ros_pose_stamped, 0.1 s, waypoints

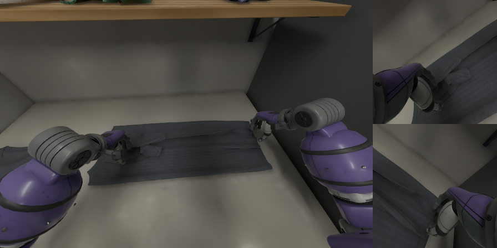R 453 -328 875, -4 0 -100, 100 0 -4, 45, tips 14 17 125, 21 77 126, 4 77 125, -12 77 122. L 407 190 881, -4 0 -100, -100 0 4, 43, tips 15 -18 124, 21 -76 126, 4 -76 125, -13 -77 122. Base. Head -6 49. Camera 172 -8 1286, 66 -6 -75, -10 -100 0
right_pose: {position: {x: 0.4525, y: -0.3285, z: 0.8746}, orientation: {x: -0.707, y: -0.707, z: 0.016, w: 0.013}}
right_gripper: {position: 0.0445}
right_thumb: {thumb_x: 0.0144, thumb_y: 0.0171, thumb_z: 0.1245}
right_index: {index_x: 0.0209, index_y: 0.0767, index_z: 0.1256}
right_middle: {middle_x: 0.0039, middle_y: 0.0765, middle_z: 0.1255}
right_ring: {ring_x: -0.0125, ring_y: 0.0772, ring_z: 0.1220}
left_pose: {position: {x: 0.4069, y: 0.1898, z: 0.8811}, orientation: {x: 0.706, y: -0.707, z: -0.014, w: 0.015}}
left_gripper: {position: 0.0435}
left_thumb: {thumb_x: 0.0150, thumb_y: -0.0176, thumb_z: 0.1244}
left_index: {index_x: 0.0208, index_y: -0.0759, index_z: 0.1255}
left_middle: {middle_x: 0.0038, middle_y: -0.0762, middle_z: 0.1253}
left_ring: {ring_x: -0.0125, ring_y: -0.0768, ring_z: 0.1217}
base: {forward: 0.0000, left: 0.0000, turn_left: 0.000}
head: {pan: -0.099, tilt: 0.851}

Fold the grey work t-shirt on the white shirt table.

right_pose: {position: {x: 0.4548, y: -0.3280, z: 0.8863}, orientation: {x: -0.707, y: -0.707, z: 0.002, w: 0.001}}
right_gripper: {position: 0.0441}
right_thumb: {thumb_x: 0.0145, thumb_y: 0.0177, thumb_z: 0.1245}
right_middle: {middle_x: 0.0039, middle_y: 0.0764, middle_z: 0.1254}
right_ring: {ring_x: -0.0125, ring_y: 0.0773, ring_z: 0.1220}
left_pose: {position: {x: 0.4088, y: 0.1924, z: 0.8907}, orientation: {x: 0.707, y: -0.707, z: -0.002, w: 0.003}}
left_gripper: {position: 0.0430}
left_thumb: {thumb_x: 0.0152, thumb_y: -0.0182, thumb_z: 0.1244}
left_index: {index_x: 0.0208, index_y: -0.0754, index_z: 0.1255}
left_middle: {middle_x: 0.0038, middle_y: -0.0756, middle_z: 0.1253}
left_ring: {ring_x: -0.0125, ring_y: -0.0761, ring_z: 0.1217}
base: {forward: -0.0003, left: 0.0000, turn_left: 0.000}
head: {pan: -0.093, tilt: 0.851}
